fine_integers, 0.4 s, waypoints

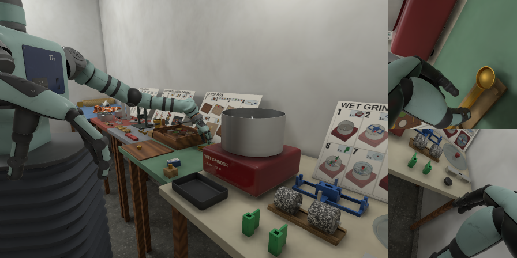R 310 -428 261, 0 0 -100, 100 0 0, 81, tips 13 -10 103, 18 89 104, 3 90 105. L 609 337 36, 22 13 -97, -51 86 0, 11, tips 13 -23 104, 13 -56 105, 6 -36 62. Base. Camera 445 -671 364, 10 97 -24, 99 -10 -2
31011,-42831,26115,-22187,-22198,-1,8060,1259,-1033,10330,1784,8897,10428,338,8962,10529,60854,33657,3618,-7668,27869,951,1107,1253,-2251,10449,1285,-5595,10516,553,-3642,6232,0,0,0

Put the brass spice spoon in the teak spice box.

30986,-42817,26129,-22193,-22205,-9,8060,1258,-1031,10331,1785,8896,10429,337,8961,10529,60835,33660,1985,-7674,27858,978,351,1290,-2725,10421,1328,-5236,10485,544,-3641,6160,-1,-2,-2
